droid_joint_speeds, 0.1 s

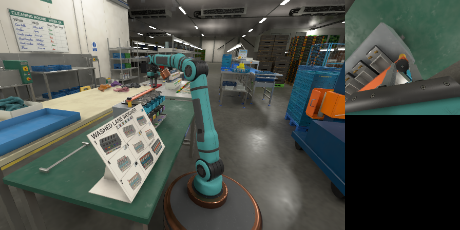R joints -20 14 76 0 89 165, 756 248 265, 1 0 -100, 56 -83 1, 32. Base. Camera -708 437 531, 91 -23 -34, -24 -97 2

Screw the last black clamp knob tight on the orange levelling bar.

[0.00, 0.00, 0.00, 0.00, 0.00, 0.00, 0.65, 0.000, 0.000, 0.00]
